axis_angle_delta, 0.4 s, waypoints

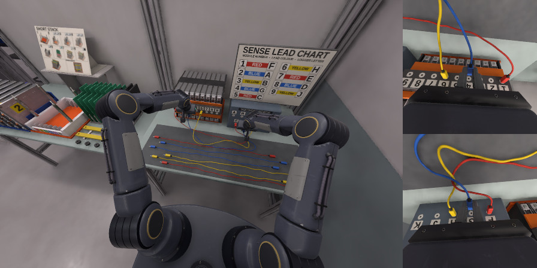R 680 -140 64, 49 0 -87, 0 100 0, 12. L 681 225 133, 49 0 -87, -1 100 0, 12. Base. Camera 49 16 718, 63 13 -77, 20 -98 0

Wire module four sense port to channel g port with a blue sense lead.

right position: 2.5 0.0 0.0; rotation: 0.29 -0.44 -0.85 0.5; gripper: 0.0
left position: 2.5 0.0 -0.5; rotation: -0.02 0.22 0.97 0.5; gripper: 0.0
base: 0.1 0.0 0.0
